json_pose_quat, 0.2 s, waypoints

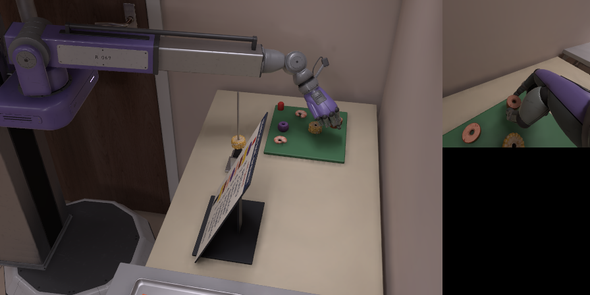R 940 91 79, 37 21 -91, 50 -87 0, 11, tips 15 24 121, 15 67 123, 6 34 79, -8 29 71, -17 31 63. Base. Camera 804 -1246 1030, -13 77 -63, 99 15 -3
{"arm": {"position": [0.940, 0.091, 0.079], "rotation": [0.053, -0.944, -0.251, -0.209], "gripper": 0.011, "thumb": [0.015, 0.024, 0.121], "index": [0.015, 0.067, 0.123], "middle": [0.006, 0.034, 0.079], "ring": [-0.008, 0.029, 0.071], "little": [-0.017, 0.031, 0.063]}, "base": [0.000, 0.000, 0.000]}

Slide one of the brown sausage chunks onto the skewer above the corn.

{"arm": {"position": [0.910, 0.074, 0.121], "rotation": [0.042, -0.956, -0.201, -0.211], "gripper": 0.000, "thumb": [0.015, 0.031, 0.120], "index": [0.016, 0.061, 0.122], "middle": [0.006, 0.033, 0.076], "ring": [-0.008, 0.029, 0.069], "little": [-0.016, 0.031, 0.063]}}
